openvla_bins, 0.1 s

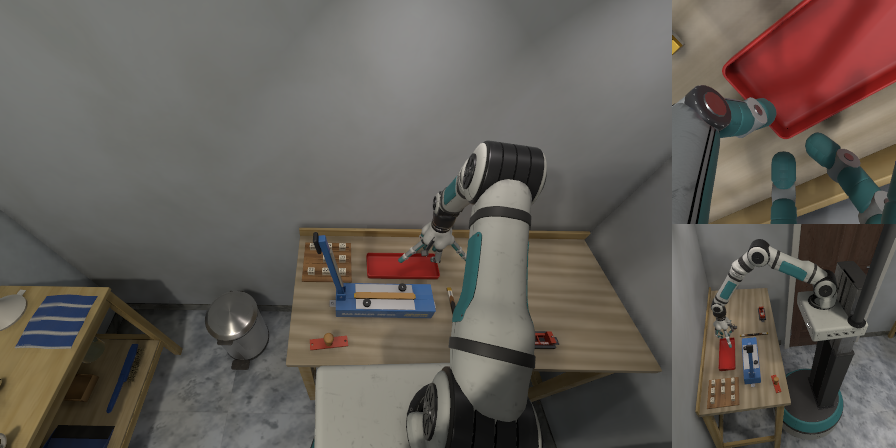R 337 102 1084, 5 63 77, 2 -77 63, 30, tips 0 -23 146, 113 -37 129, 14 19 147, -14 18 146, -111 -36 131. Base. Camera 1004, 0 -62 -78

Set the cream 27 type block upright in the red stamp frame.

111 120 133 129 130 127 49 128 128 128 128 128 128 128 128 128 128 128 128 128 128 128 128 128 128
